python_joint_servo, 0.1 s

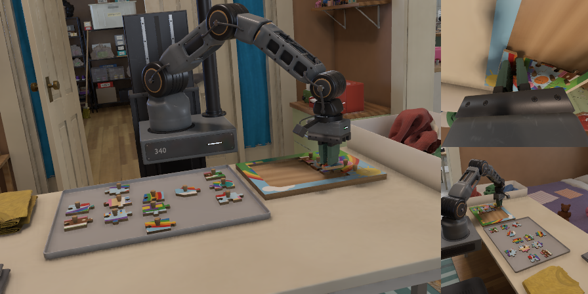R joints -41 53 74 -1 53 98, 498 371 64, 0 -1 -100, -83 -56 1, 11. Torso joints 485. Base. Camera 1554 -85 424, -95 16 -26, 19 98 -9
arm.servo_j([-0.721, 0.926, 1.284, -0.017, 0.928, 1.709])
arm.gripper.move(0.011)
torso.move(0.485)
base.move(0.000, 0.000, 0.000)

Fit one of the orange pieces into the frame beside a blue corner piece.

arm.servo_j([-0.748, 0.963, 1.236, -0.007, 0.929, 1.749])
arm.gripper.move(0.000)
